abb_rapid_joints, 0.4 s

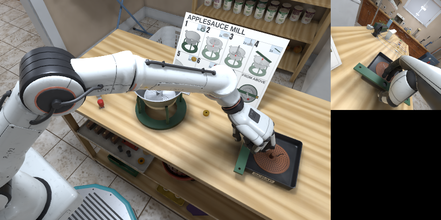R joints 28 43 76 -60 50 67, 679 -448 47, 1 -5 -100, 19 -98 5, 46, tips 21 33 176, 33 100 178, 9 100 178, -14 57 94, -30 55 85. Torso joints 462. Base. Camera 212 -464 729, 46 40 -79, 62 -79 -3
MoveAbsJ [28.4,42.6,76.3,-59.7,50.2,67.3], vmax, fine, tool0;
g_MoveTo 46.2;
Set_thumb [21.4,32.6,176.5];
Set_index [33.5,100.2,177.6];
Set_middle [8.9,100.0,178.0];
Set_ring [-14.4,57.0,93.5];
Set_little [-30.1,55.3,84.7];
Set_torso [462.4];
Set_base [0.0,0.0,0.0];

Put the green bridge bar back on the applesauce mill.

g_MoveTo 24.9;
Set_thumb [21.4,45.2,176.5];
Set_index [33.5,89.1,177.6];
Set_middle [8.9,87.4,178.0];
Set_ring [-14.5,56.9,93.6];
Set_little [-29.9,55.3,84.1];
Set_base [-0.1,0.1,0.0];
